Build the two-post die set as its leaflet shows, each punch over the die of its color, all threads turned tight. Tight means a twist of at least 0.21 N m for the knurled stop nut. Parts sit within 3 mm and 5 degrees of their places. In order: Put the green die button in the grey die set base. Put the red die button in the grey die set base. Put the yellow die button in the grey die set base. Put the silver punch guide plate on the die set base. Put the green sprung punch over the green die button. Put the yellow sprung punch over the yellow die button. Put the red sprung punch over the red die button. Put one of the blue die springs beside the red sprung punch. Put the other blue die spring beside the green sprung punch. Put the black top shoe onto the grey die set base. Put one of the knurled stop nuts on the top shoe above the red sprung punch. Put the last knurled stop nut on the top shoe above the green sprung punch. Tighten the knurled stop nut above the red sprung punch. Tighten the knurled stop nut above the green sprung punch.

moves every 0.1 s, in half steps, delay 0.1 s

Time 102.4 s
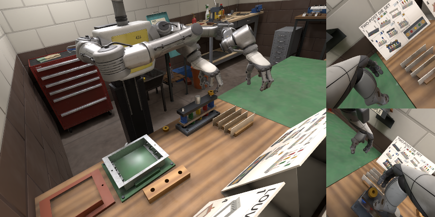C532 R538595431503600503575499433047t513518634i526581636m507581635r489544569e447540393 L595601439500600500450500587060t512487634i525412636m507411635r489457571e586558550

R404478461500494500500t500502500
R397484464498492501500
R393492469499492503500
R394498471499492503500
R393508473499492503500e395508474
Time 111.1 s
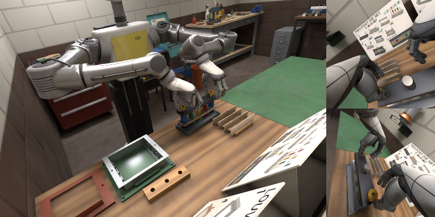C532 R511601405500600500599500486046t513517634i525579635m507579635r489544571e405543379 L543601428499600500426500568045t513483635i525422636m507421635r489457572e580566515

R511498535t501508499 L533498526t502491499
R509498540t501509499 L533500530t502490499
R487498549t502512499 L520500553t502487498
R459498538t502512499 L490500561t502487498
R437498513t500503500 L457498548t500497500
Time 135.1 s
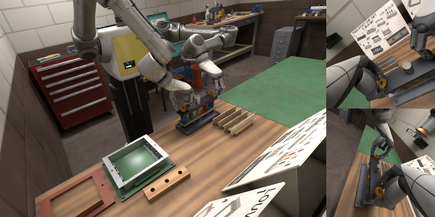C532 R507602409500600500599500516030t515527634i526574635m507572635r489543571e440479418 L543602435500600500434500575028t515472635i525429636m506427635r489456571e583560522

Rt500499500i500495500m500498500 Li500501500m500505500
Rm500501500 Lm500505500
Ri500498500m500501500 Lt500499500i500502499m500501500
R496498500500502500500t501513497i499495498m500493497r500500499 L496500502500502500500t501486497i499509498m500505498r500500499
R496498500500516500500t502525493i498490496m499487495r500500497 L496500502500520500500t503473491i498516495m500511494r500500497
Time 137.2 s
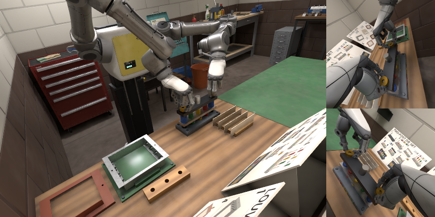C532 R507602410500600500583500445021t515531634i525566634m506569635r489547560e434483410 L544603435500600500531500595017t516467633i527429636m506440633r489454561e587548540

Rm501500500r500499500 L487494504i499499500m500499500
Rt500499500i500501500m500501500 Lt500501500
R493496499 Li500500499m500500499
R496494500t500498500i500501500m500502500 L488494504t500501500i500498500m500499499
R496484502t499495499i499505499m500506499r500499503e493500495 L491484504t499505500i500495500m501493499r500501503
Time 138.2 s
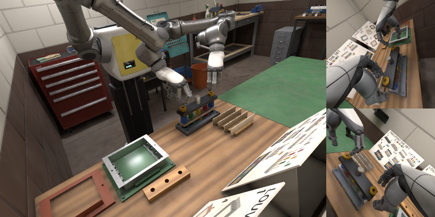C532 R502592409500600500582500443052t513517634i525585635m507584636r489543568e424479408 L545594440500600499522501598051t513483634i526417635m507415635r489457569e587543545

R415454500500506500500r500500502e399486490 L519446569502464499500t500502500
R421456499500504500500r500500501e398496488 L517444565502466499500
R441464498501502502500e421498495 L513452549503474501500
R462472501501502502500e448502495 L510466533503482501500
R484486499e474506493 L505482515
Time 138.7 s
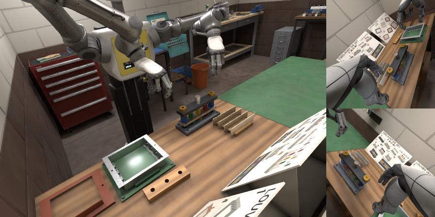C532 R484581409501600500580499440058t513514634i525588635m507588636r489543571e400476407 L549581456500600500495500600058t513486634i526412636m507412635r489457571e584533563

R496496500 L503494505500498500500
R498500501
hold
hold
hold
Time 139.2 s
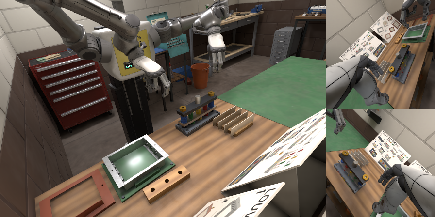C532 R483580409500600500580500440058t513514634i525588635m507588636r489543571e396476406 L550580457500600500492500600058t513486634i526412636m507412635r489457571e583531565

R496498500 L496496500
R495498498 L495496498
hold
hold
L496498502
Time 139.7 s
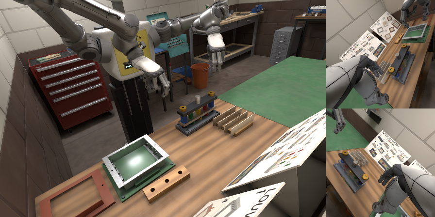C532 R482580409500600500580500440058t513514634i525588635m507588636r489543571e396476406 L550580457500600500492500600058t513486634i526412636m507412635r489457571e583531565

hold
hold
hold
hold
hold
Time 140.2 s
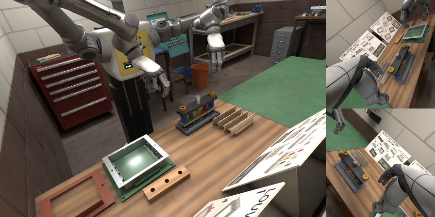C532 R483580409500600500580500440058t513514634i525588635m507588636r489543571e396476406 L550580457500600500492500600058t513486634i526412636m507412635r489457571e583531565

hold
hold
hold
hold
hold
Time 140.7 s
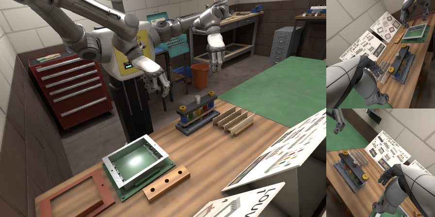C532 R483580409500600500580500440058t513514634i525588635m507588636r489543571e396476406 L550580457500600500492500600058t513486634i526412636m507412635r489457571e583531565

done
